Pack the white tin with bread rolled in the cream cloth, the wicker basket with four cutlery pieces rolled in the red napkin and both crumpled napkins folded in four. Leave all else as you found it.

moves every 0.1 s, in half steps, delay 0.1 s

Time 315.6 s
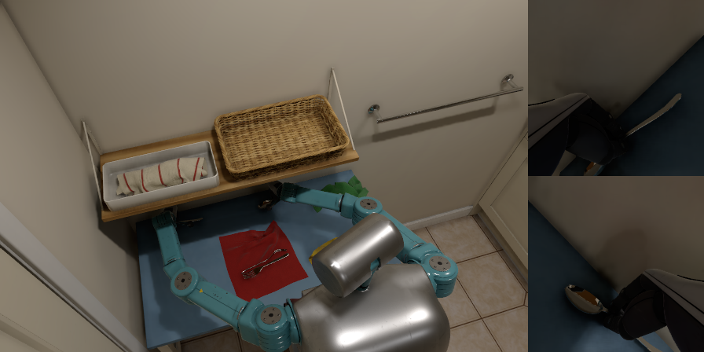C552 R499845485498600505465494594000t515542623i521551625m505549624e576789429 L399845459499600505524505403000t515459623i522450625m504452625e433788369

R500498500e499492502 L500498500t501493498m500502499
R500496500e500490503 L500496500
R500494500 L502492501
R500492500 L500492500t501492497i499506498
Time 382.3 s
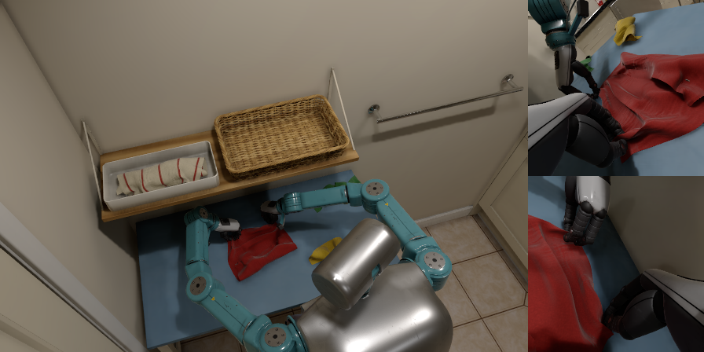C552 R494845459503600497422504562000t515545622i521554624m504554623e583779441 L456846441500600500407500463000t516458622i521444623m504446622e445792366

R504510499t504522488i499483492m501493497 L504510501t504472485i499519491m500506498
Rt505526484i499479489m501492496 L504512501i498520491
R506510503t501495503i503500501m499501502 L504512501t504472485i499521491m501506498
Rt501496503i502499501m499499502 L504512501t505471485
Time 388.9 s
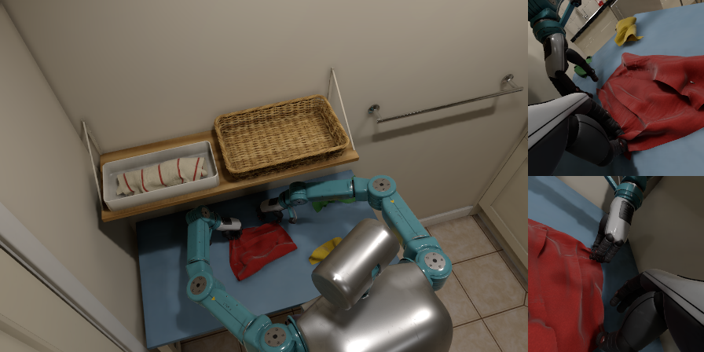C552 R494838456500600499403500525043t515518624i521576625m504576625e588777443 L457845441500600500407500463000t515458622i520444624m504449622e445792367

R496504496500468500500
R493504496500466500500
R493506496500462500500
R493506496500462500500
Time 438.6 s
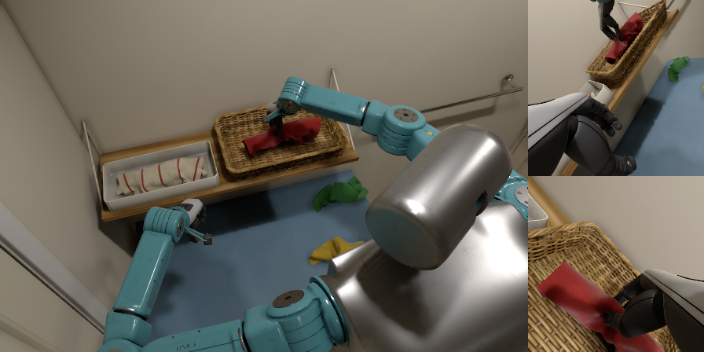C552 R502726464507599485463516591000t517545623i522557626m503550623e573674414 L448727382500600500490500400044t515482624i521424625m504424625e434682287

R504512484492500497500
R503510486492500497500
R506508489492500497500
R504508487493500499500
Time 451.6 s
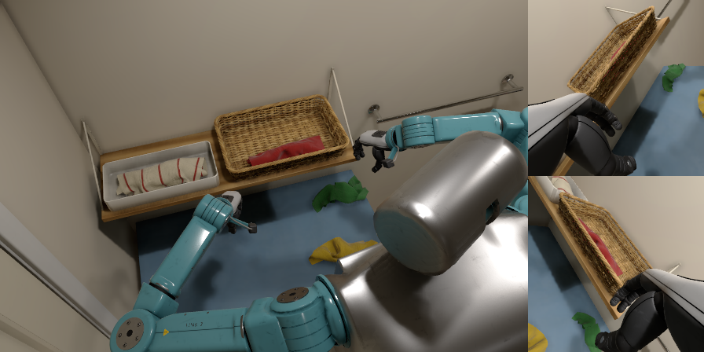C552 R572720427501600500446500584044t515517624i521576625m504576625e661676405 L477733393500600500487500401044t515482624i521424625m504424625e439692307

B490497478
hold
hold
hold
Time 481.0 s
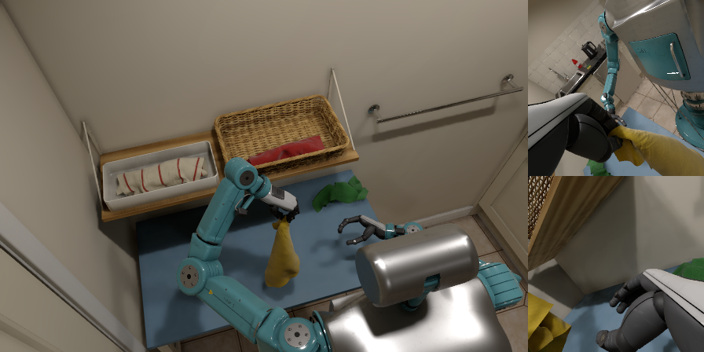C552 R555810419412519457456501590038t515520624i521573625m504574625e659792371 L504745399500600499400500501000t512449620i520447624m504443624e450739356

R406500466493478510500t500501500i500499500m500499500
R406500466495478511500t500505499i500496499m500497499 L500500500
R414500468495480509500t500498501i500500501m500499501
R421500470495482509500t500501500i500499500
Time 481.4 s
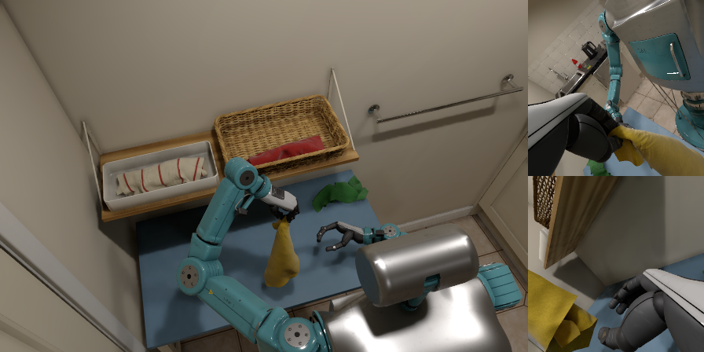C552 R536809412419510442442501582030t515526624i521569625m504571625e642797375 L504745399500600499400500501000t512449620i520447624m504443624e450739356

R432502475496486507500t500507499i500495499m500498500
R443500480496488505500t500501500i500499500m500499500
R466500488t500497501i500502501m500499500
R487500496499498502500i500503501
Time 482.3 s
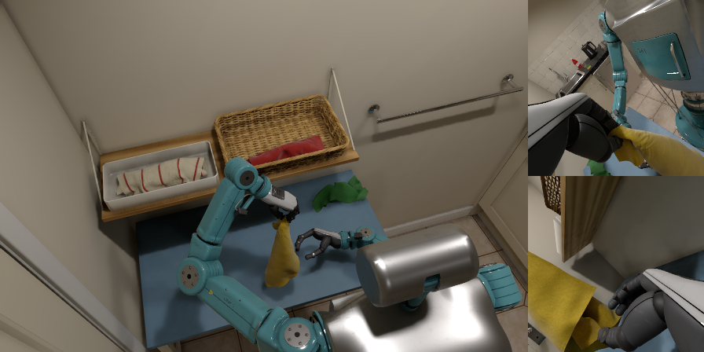C552 R522809406425504434434500575031t515524625i521569626m504570625e630798376 L504745399500600499400500501000t512449620i520447624m504443624e450739356

hold
hold
R494500492
R486500484
R478500475
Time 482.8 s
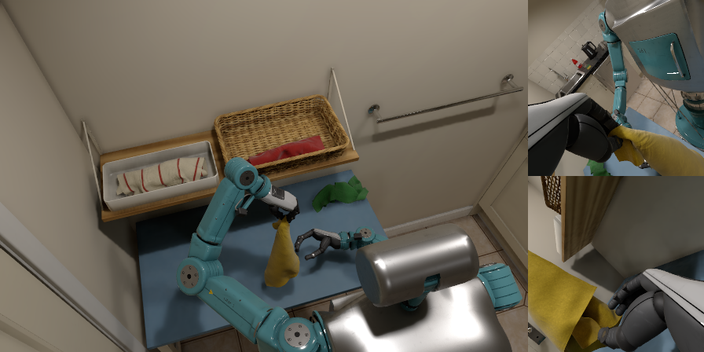C552 R521809405425504434434500575031t515524625i521569626m504570625e629798375 L504745399500600499400500501000t512449620i520447624m504443624e450739356

R475500472
R473502472
R473502472
R476500473e492500500
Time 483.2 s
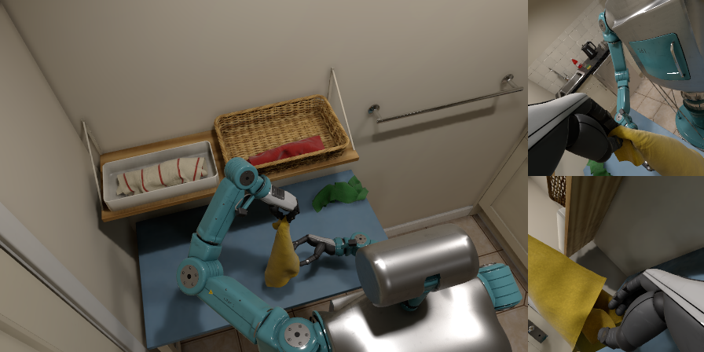C552 R515810399425504434434500575031t515524625i521569626m504570625e626800373 L504745399500600499400500501000t512449620i520447624m504443624e450739356

R481500478e496498501
R491500489e496500501
Re498502499
hold
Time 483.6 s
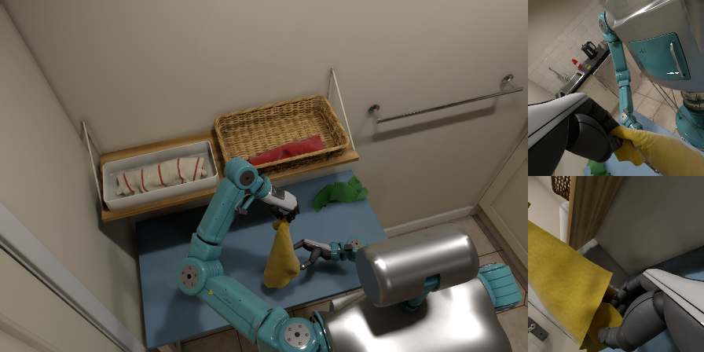C552 R513809396425504434434500575031t515524625i521569626m504570625e626800373 L504745399500600499400500501000t512449620i520447624m504443624e450739356

R500500500
hold
Rt500506500i500494500m500495500
hold
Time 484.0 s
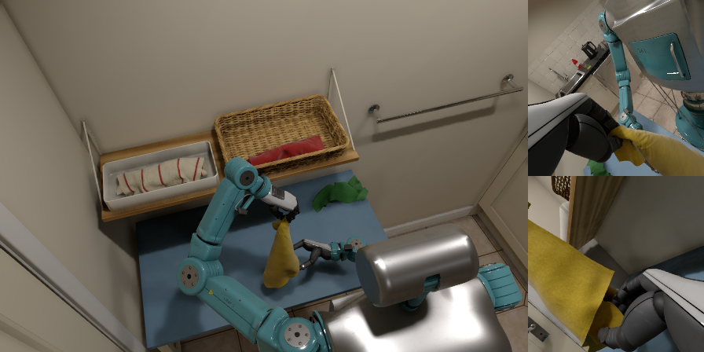C552 R513809396425504434434500575028t515525625i521568626m504569625e626800373 L504745399500600499400500501000t512449620i520447624m504443624e450739356

Rt500505500i500494500m500495500
Rt500505500i500494500m500495500
Rt500504500i500494500m500495500
Rt500505500i500494500m500495500
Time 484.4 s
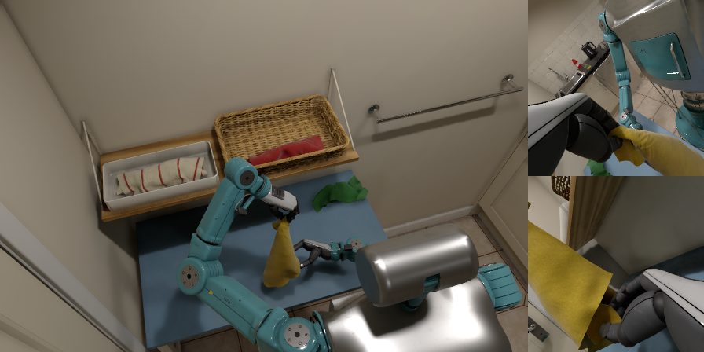C552 R513809396425504434434500575012t515533625i521559626m504561626e626800373 L504745399500600499400500501000t512449620i520447624m504443624e450739356

Rt500505500i500493500m500495500
Rt500505500i500493500m500495500
Rt500505500i500493499m500494500
Rt500505500i500493498m500494500
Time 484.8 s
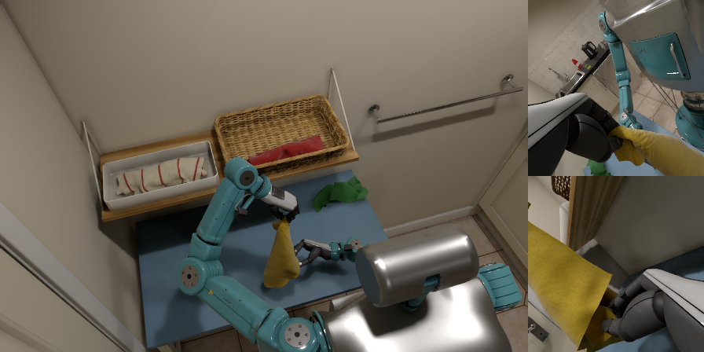C552 R513809396425504434434500575000t515538625i522552626m504554626e626800373 L504745399500600499400500501000t512449620i520447624m504443624e450739356

Rt500506500m500494500
Rt500508499m500494499
Rt500506499i499497499m500499499
Rt502519493i498488495m500495497
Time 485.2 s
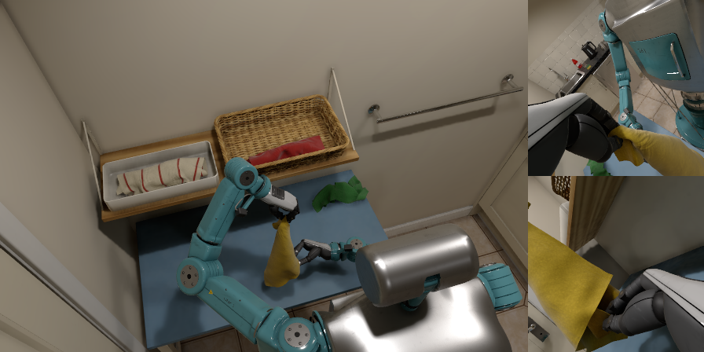C552 R513809396425504434434500575000t515539626i522552626m504551625e626800373 L504745399500600499400500501000t512449620i520447624m504443624e450739356

Rt504532485i497478490m501490495
Rt506540477i496472485m501487493
hold
Rm500487492
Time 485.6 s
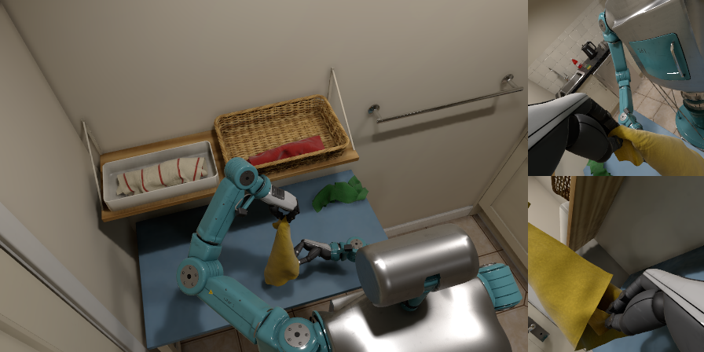C552 R513809396425504434434500575000t513544624i521548625m505551626e626800373 L504745399500600499400500501000t512449620i520447624m504443624e450739356

R500500506501498498500t507535479 L500502500500502500500
R502498523501498496500 L499504496502506501500
R506496539503498497500 L498506493500510500500
R509494544504498495500 L498506493500512500500
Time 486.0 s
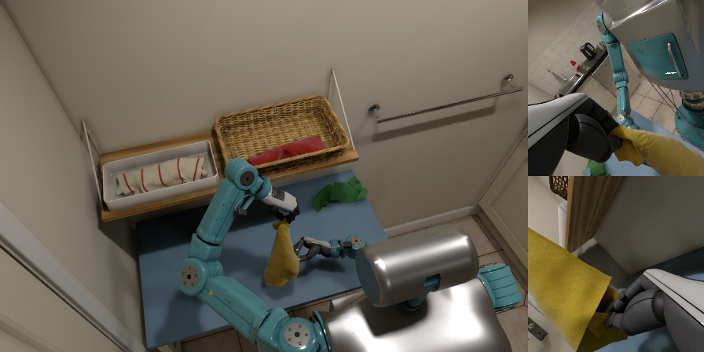C552 R513809400426506433433500574000t513545623i522548625m506551626e625798376 L504746398500600500400500505000t512449620i520447624m504443624e450740356

R509492544506496493500t507534480 L498508491500514500500e497496497
R512492545507498491500 L498510491500514500500e494494492
R514488546508498492500 L496512491500514500500e494496492
R517486544509498490500 L496512491500514500500e495498495
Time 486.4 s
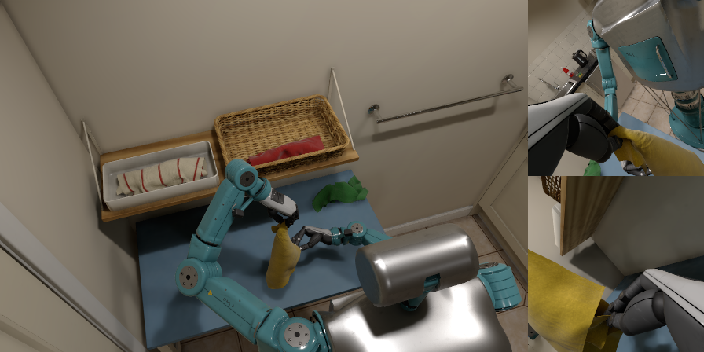C552 R516807411428514432431500573000t513546623i522548625m506552626e625794384 L503749396500600500401500516000t512449620i520447624m504443624e449739354

R520484541509498490500 L494514490500514500500e495500495
R525482536510500488500 L494516492500516500500e497504495
R531478529513500485500 L493518490500516500500e497506495
R539474523515500483500 L492520492500516500500e496504493
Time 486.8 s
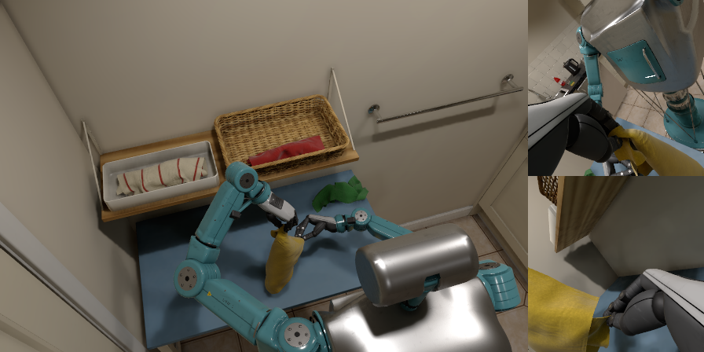C552 R521804417430525433431501573000t512546623i522548625m506552627e630788391 L502751395500600500403500526000t512449620i520447624m504443624e448740353

R545468519517502482500 L492524492499514502500e493498490
R551462516520504481500 L490528493499514502500e493500490
R553458517521504477500 L488530492500516500500e494508490
R551454516524504473500 L488532492500514500500
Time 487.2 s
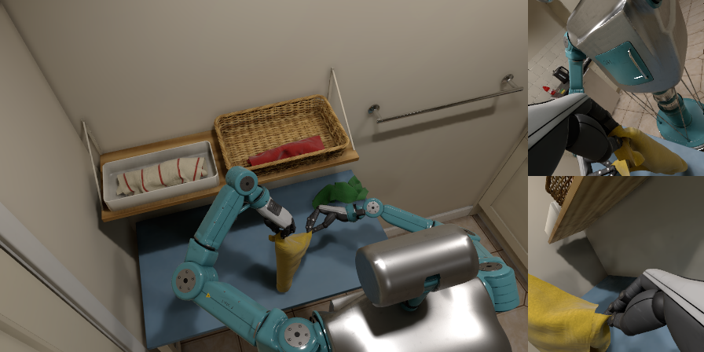C552 R532797421433544440433501574000t512547623i522548625m506553627e644778398 L500757393500600500407499536000t512449620i520447624m504443625e447740351

R548450515524504473500 L488532492500512500500
R540452511522506473500 L490528493500510500500
R533454509520506474500 L491524495500508500500
R525456507520506474500 L490522497500506500500e496502493
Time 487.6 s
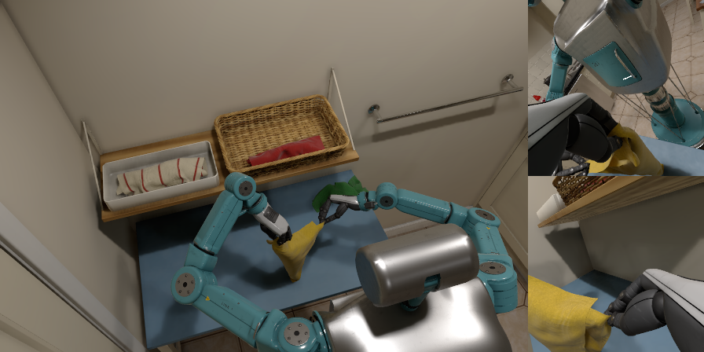C552 R541788424442565451436501577000t512548622i522547625m505554627e652764404 L498763392500600501410500543000t512449620i520447624m504443625e446743349

R520458502519506476500 L490520497500506500500e494494492
R517458499517504476500 L490516497e494494492
R517460499517504478500 L492514498500504500500e494494492
R516462496516506480500 L492512498e497500495
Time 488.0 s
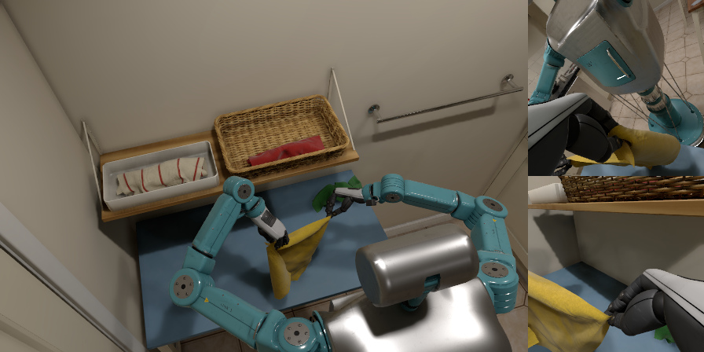C552 R545780425453580463440501580000t511548622i522548625m505554628e653756407 L496767391500600501411500546000t512449620i520447624m504443625e445743348

R512466495514506479500 L494512498499504502500e499506496
R510468494514504479500 L495510496e499506496
R507470491514504481500 L495510496e497502495
R505470491513504483500 L494508498
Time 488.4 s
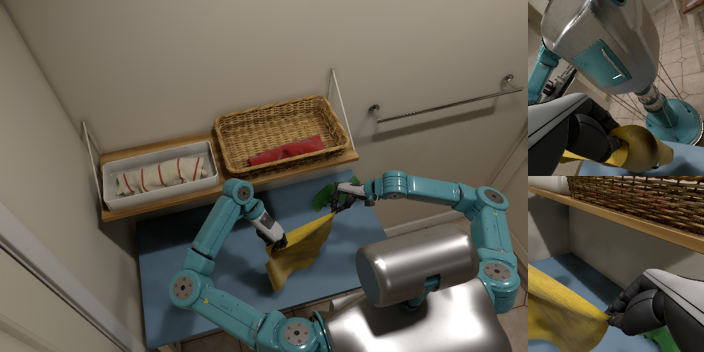C552 R548773424463589474443501582000t511548622i522547625m506555628e651749410 L494769391499600500412499547000t511449620i520447624m504443625e445743347

R504474493511504484500 L496506499
Rt509531482
R502496501
hold
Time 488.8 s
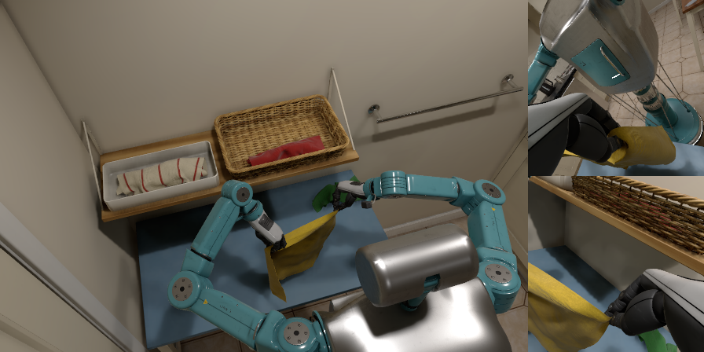C552 R549770423469593479445501583000t510549622i521547624m506556628e648745412 L494770391499600500412499547000t511449620i520447624m504443625e445744346

hold
R500500500
hold
hold
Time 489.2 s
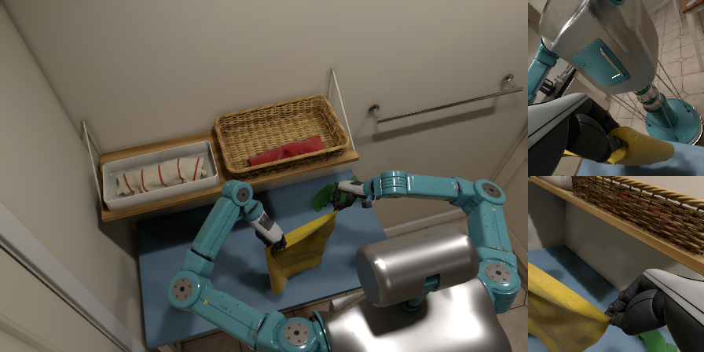C552 R549770423469593479445501583000t510549622i521547624m506557629e648745412 L494770391499600500412499547000t511449620i520447624m504443625e445744346

hold
hold
hold
hold
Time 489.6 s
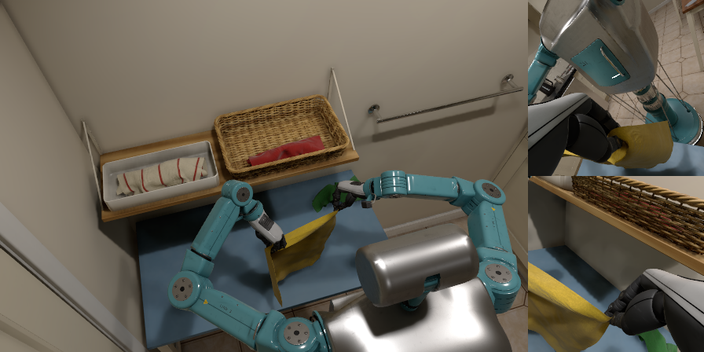C552 R549770423469593479445501583000t510549622i521547624m506557629e648745412 L494770391499600500412499547000t511449620i520447624m504443625e445744346

hold
hold
hold
hold
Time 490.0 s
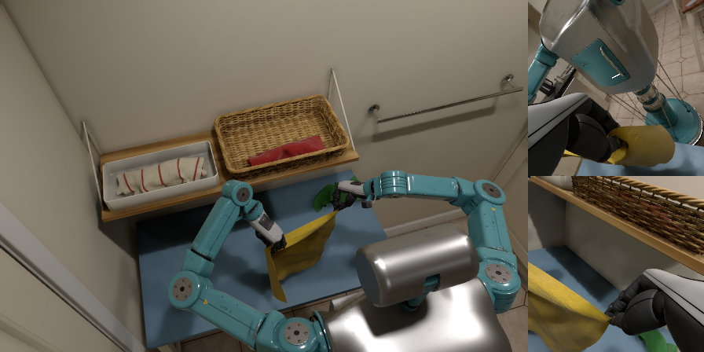C552 R549770423469593479445501583000t510550622i521547624m506557629e648745412 L494770391499600500412499547000t511449620i520447624m504443625e445744346

hold
hold
hold
hold
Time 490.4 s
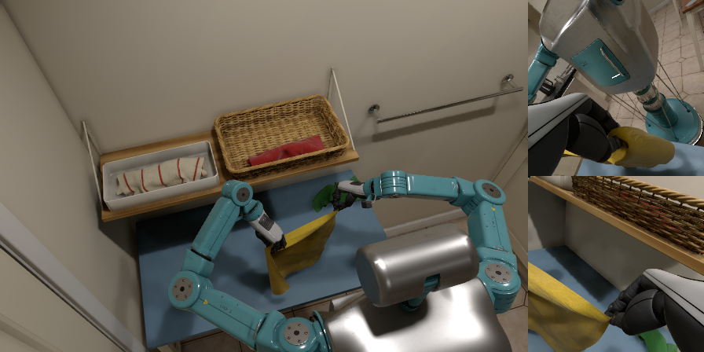C552 R549770423469593479445501583000t510550622i521547624m506557629e648745412 L494770391499600500412499547000t511449620i520447624m504443625e445744346

hold
hold
hold
hold
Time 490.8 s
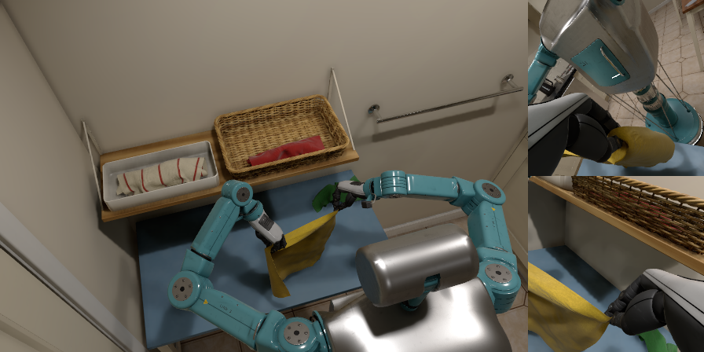C552 R549770423469593479445501583000t510550621i521547624m506557629e648745412 L494770391499600500412499547000t511449620i520447624m504443625e445744346

hold
hold
hold
hold
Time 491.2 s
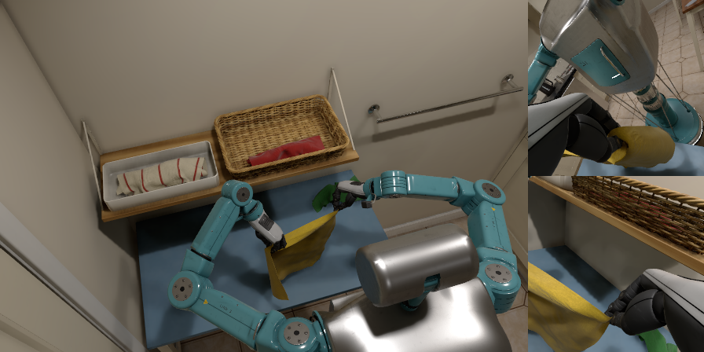C552 R549770423469593479445501583000t510550621i521547624m506557629e648745412 L494770391499600500412499547000t511449620i520447624m504443625e445744346

hold
hold
hold
hold
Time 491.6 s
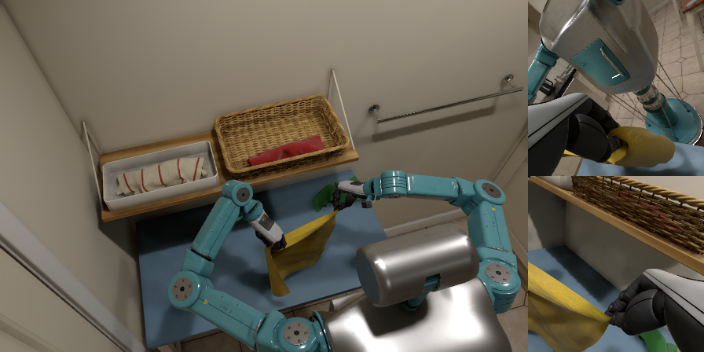C552 R549770423469593479445501583000t510550621i521547624m506557629e648745412 L494770391499600500412499547000t511449620i520447624m504443625e445744346

hold
hold
hold
hold
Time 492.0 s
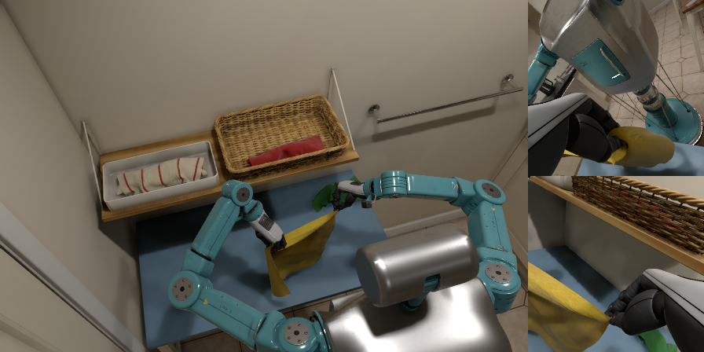C552 R549770423469593479445501583000t510550621i521547624m506557629e648745412 L494770391499600500412499547000t511449620i520447624m504443625e445744346

hold
hold
hold
hold
hold
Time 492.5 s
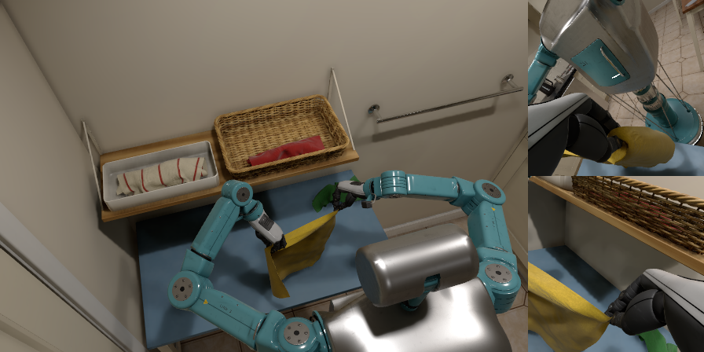C552 R549770423469593479445501583000t510550621i521547624m506557629e648745412 L494770391499600500412499547000t511449620i520447624m504443625e445744346

hold
hold
hold
hold
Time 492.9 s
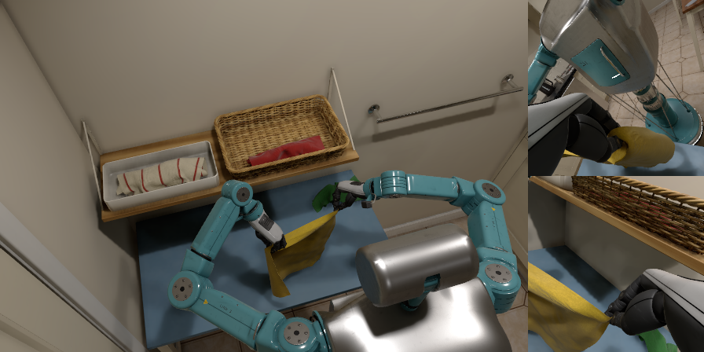C552 R549770423469593479445501583000t510550621i521547624m506557629e648745412 L494770391499600500412499547000t511449620i520447624m504443625e445744346

hold
hold
hold
hold
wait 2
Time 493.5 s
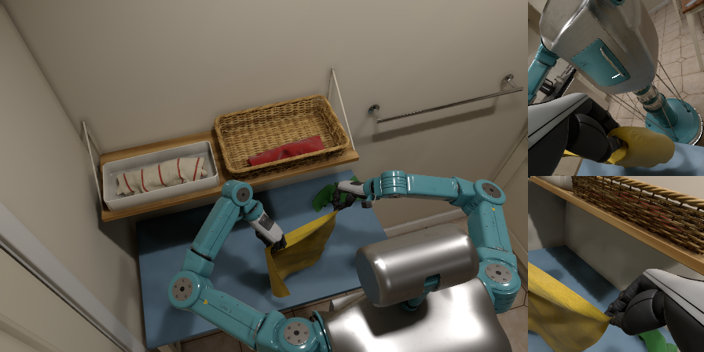C552 R549770423469593479445501583000t510550621i521547624m506557629e648745412 L494770391499600500412499547000t511449620i520447624m504443625e445744346

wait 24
Lt508476486
hold
hold
hold
R499500496 L497504495505502495500
R498500491 L494508492513502491500
R497500487 L491510489517502490500
R496502484499500502500 L491510489520504489500
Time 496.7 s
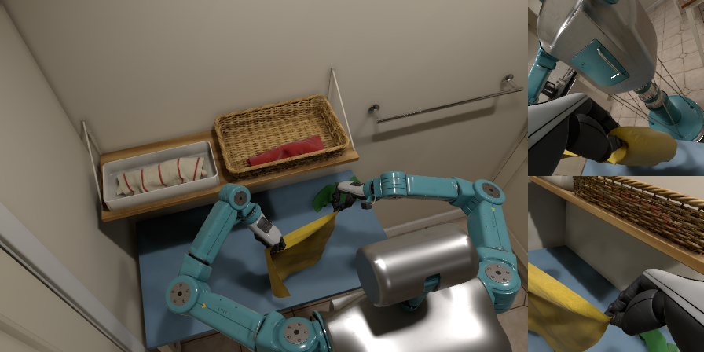C552 R548770422469593479445501583000t510550621i521547624m506557629e648746412 L493771390504600508412500548000t511449620i520446624m504443625e442745342

R496502484 L491512489520504487500
R496502484498500501500 L491514489521504485500
R497500482 L489514487523504486500
R497500482499500502500 L487514486525504484500
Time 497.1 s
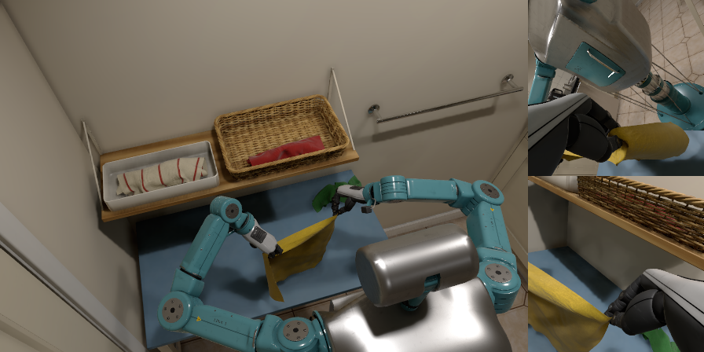C552 R547770418468592478445501583000t510550621i521546624m506557629e647746412 L492774387516596525414501551000t512449620i520446624m504443625e439746331

R495500480 L487516486528504483500
R495502480499500502500 L487518486528504481500
R495502480 L488520484528504481500
R495502480498500501500i497480488 L488518484528504481500
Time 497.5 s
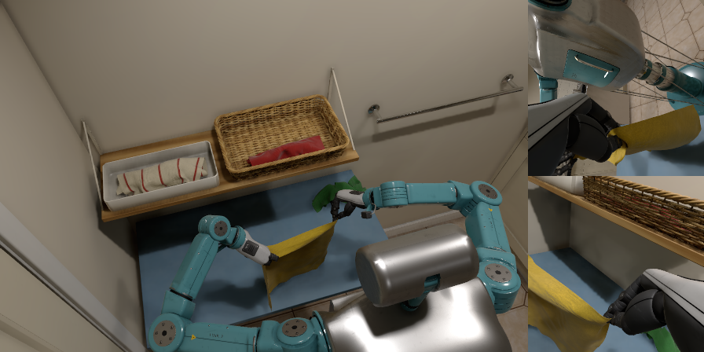C552 R546771414467592478445500583000t510550621i521544623m506557629e646747412 L490777386528587541416502554000t512449620i520446624m504443624e436746317

R496500478 L487518486528504483500
R495500480499500502500 L489518489527504485500
R497500482499500502500 L489516489525504486500
R496502484 L489514489523504486500
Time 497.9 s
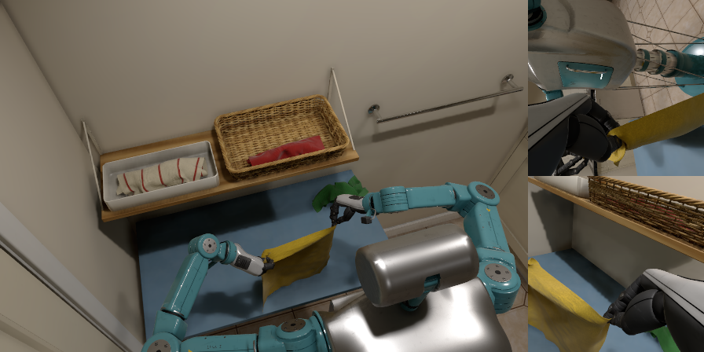C552 R545771410466591477445500583000t510550621i521544623m506557629e645748412 L488780383539574555417501556000t511449619i520446624m504442625e435741305

R498502485 L490514491520502487500
R497502487 L492514492520502489500
R497500487499500502500 L494512492518502488500
R497500489 L494510492515502490500
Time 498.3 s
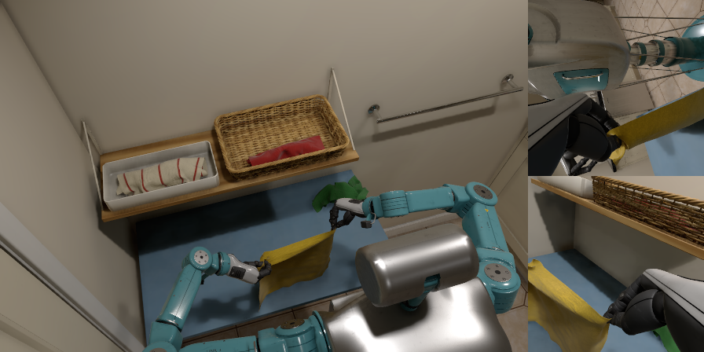C552 R545771407465591477445500583000t510550621i521544623m506557629e644749413 L486783382546561564418501558000t511448619i520446624m504441625e435737299

L495508495510502494500
hold
hold
Lm501513493
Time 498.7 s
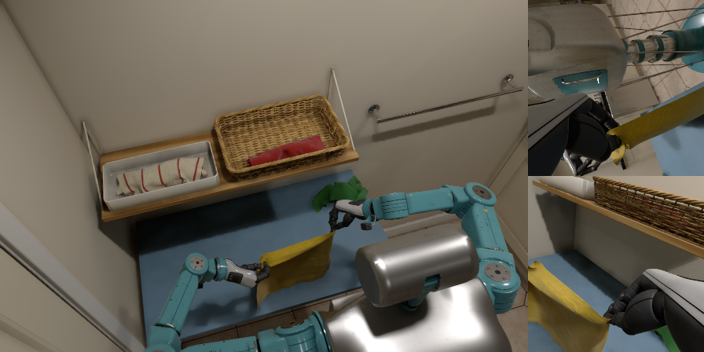C552 R544771406465591477445500584000t510550621i521544623m506557629e644749413 L486784381548557567419500558000t511448619i520446624m504441625e435736298

hold
hold
hold
hold
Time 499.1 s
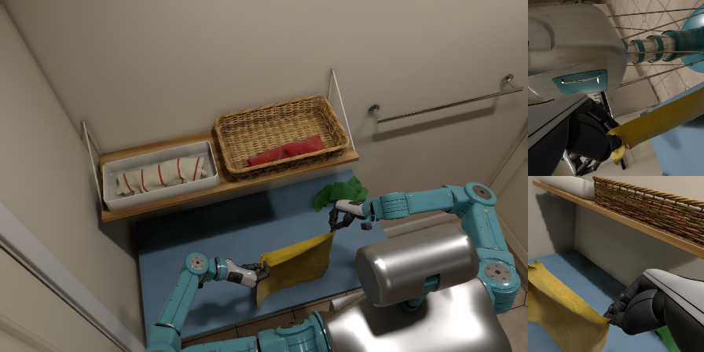C552 R544771406465591477445500584000t510550621i521544623m506557629e644749413 L486784381548557567419500558000t511448619i520446624m504441625e435736298

hold
hold
hold
hold
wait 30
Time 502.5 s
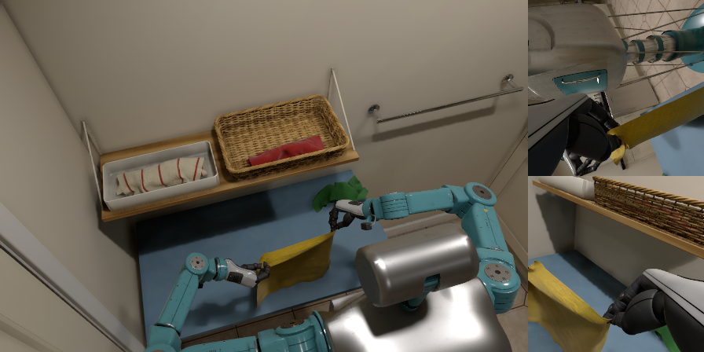C552 R544771406465591477445500584000t510551621i521544623m506558629e644749413 L486784381548557567419500558000t511448619i520446624m504441625e435737298

hold
hold
Rt510528483
hold
hold
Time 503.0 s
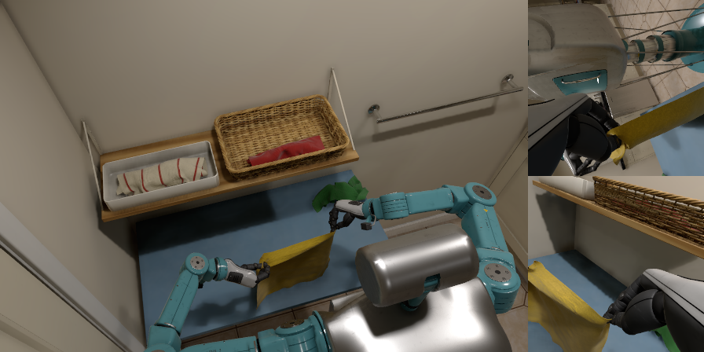C552 R544771406465591477445500584000t510550621i521544623m506558629e644749413 L486784381548557567419500558000t511448619i520446624m504441625e435737298

hold
hold
Rm499478488
hold
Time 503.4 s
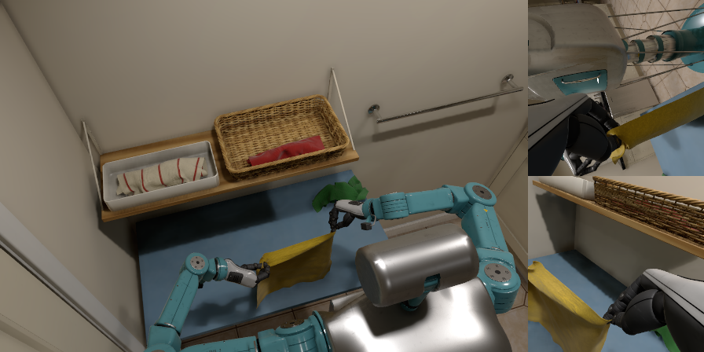C552 R544771406465591477445500584000t510551621i521543623m506558629e644749413 L486784381548557567419500558000t511448619i520446624m504441625e435737298

hold
hold
hold
hold
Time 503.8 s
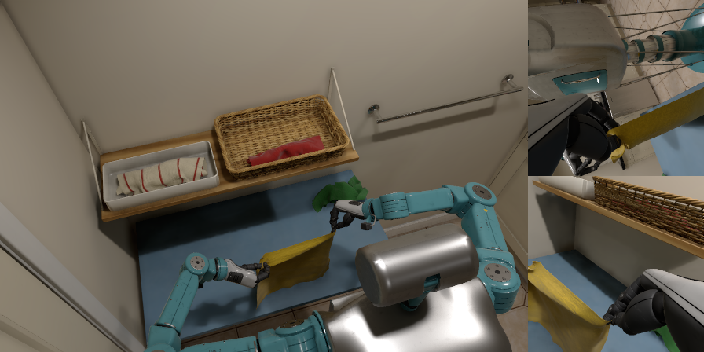C552 R544771406465591477445500584000t509551621i520542622m503557629e644749413 L486784381548557567419500558000t511448619i520446624m504441625e435737298

hold
hold
hold
R498506508 L498508508
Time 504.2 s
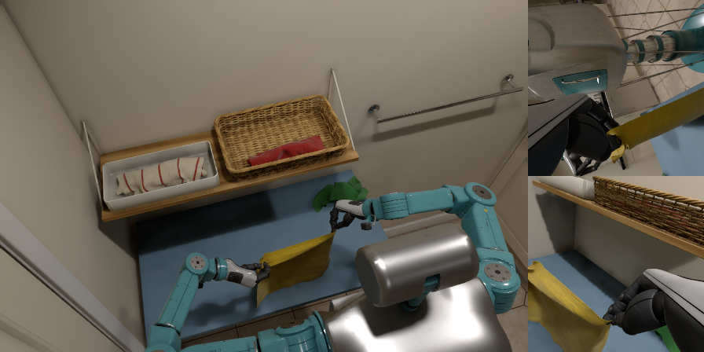C552 R544771406465591477445500584000t509551621i520542622m503557629e644749413 L486784381548557567419500558000t511448619i520446624m504441625e435737298

R496512515501500502500 L496516515500498500500
R492516521501502502500 L492520521
R494516523503502503500 L492522523500496500500
R492520523503502503500 L492524523
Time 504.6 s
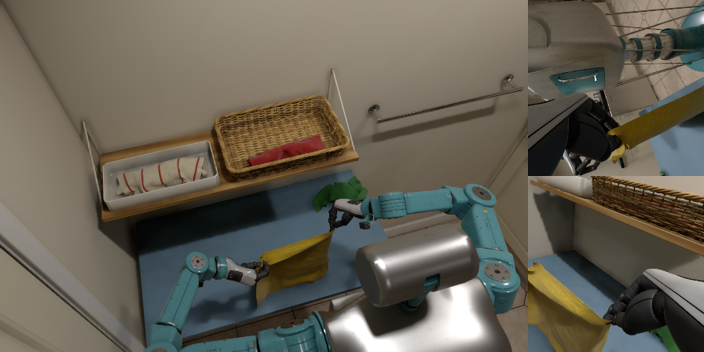C552 R543774410464591478446499584000t509551621i520542622m503557629e644751412 L485787385547557567418500558000t511448619i520446624m504441625e435741301

R493524525505502504500 L492528523499494502500
R491528526505502504500 L491530525499494502500
R491532531507504504500e504516493 L491534526498492501500
R489538532509504507500e505520491 L490538528498492501500
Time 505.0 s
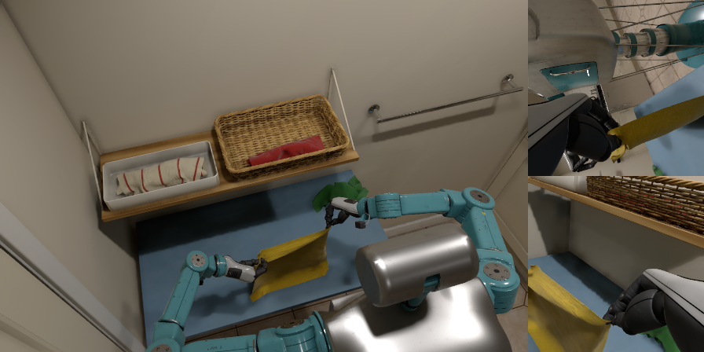C552 R541779415461590482447494585000t509551621i520542622m503557629e644755411 L483793390545558568416500555000t511448619i520446624m504441625e436747305

R490546535510506509500e506528487 L490542530499490502500
R490552537512506510500 L489548532498488501500
R487556538514506510500 L489550532498486501500e506526522
R486560542514508510500 L488552534498484501500e508526523
